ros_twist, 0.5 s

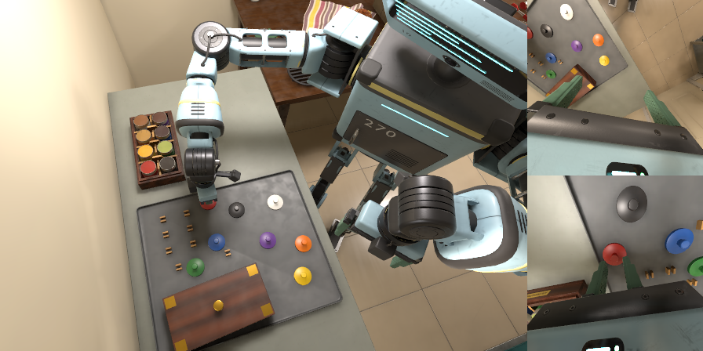R 474 -394 65, 0 0 -100, 68 73 0, 28. L 480 20 356, 0 0 -100, 0 100 0, 110. Base. Camera 739 -117 946, -42 -17 -89, -51 86 8

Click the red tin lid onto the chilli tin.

right_twist: {linear: {x: 0.001, y: -0.008, z: -0.030}, angular: {x: 0.00, y: 0.00, z: 0.00}}
right_gripper: {position: 0.028}
left_twist: {linear: {x: 0.000, y: 0.000, z: 0.000}, angular: {x: 0.00, y: 0.00, z: 0.00}}
left_gripper: {position: 0.110}
cmd_vel: {linear: {x: 0.000, y: 0.000}, angular: {z: 0.000}}
